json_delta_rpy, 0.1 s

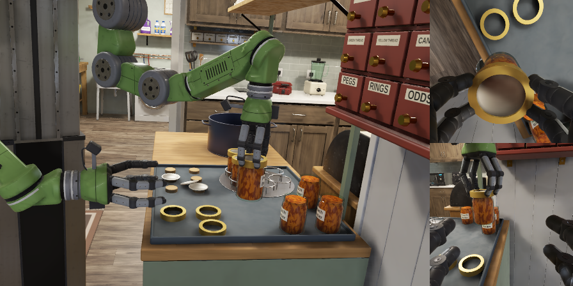R 462 166 193, 30 95 1, 95 -30 0, 98, tips 18 -58 147, 18 57 147, -18 57 147, -18 -58 147. L 481 416 221, -1 0 -100, -61 79 1, 55, tips 19 35 146, 18 -36 146, -18 -35 146, -18 35 146. Base. Camera 1119 -144 485, -79 55 -27, 55 83 7

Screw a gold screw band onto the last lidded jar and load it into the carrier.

{"right": {"position": {"x": 4.5, "y": 22.8, "z": -1.0}, "rotation": {"roll": -0.1, "pitch": -0.1, "yaw": -0.1}}, "left": {"position": {"x": 6.2, "y": -12.1, "z": 7.3}, "rotation": {"roll": 0.1, "pitch": 0.1, "yaw": 10.7}, "grip": 0.32}}
